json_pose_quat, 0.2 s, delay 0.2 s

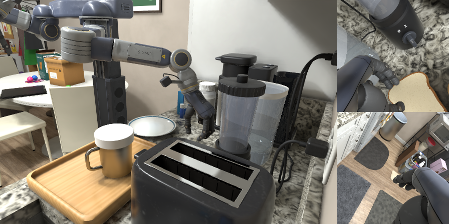R 423 66 302, 0 0 -100, 100 0 0, 96, tips 15 -12 123, 21 106 124, 4 106 125, -13 107 122, -28 104 102. L 110 708 73, 0 -16 -99, 1 -99 16, 29, tips 15 -25 125, 24 -69 125, 7 -70 125, -10 -40 66, -21 -39 60. Camera 677 1014 400, -75 -55 -37, -60 80 2
{"right": {"position": [0.423, 0.066, 0.302], "rotation": [0.001, -0.707, -0.707, 0.002], "gripper": 0.096, "thumb": [0.015, -0.012, 0.123], "index": [0.021, 0.106, 0.124], "middle": [0.004, 0.106, 0.125], "ring": [-0.013, 0.107, 0.122], "little": [-0.028, 0.104, 0.102]}, "left": {"position": [0.110, 0.708, 0.073], "rotation": [0.079, 0.997, 0.004, -0.001], "gripper": 0.029, "thumb": [0.015, -0.025, 0.125], "index": [0.024, -0.069, 0.125], "middle": [0.007, -0.070, 0.125], "ring": [-0.010, -0.040, 0.066], "little": [-0.021, -0.039, 0.060]}}

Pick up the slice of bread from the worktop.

{"right": {"rotation": [0.001, -0.707, -0.707, 0.001]}, "left": {"position": [0.113, 0.743, 0.035], "rotation": [0.087, 0.996, 0.013, 0.000], "gripper": 0.030, "thumb": [0.015, -0.025, 0.124], "index": [0.024, -0.068, 0.125], "middle": [0.007, -0.069, 0.125], "little": [-0.021, -0.039, 0.059]}}
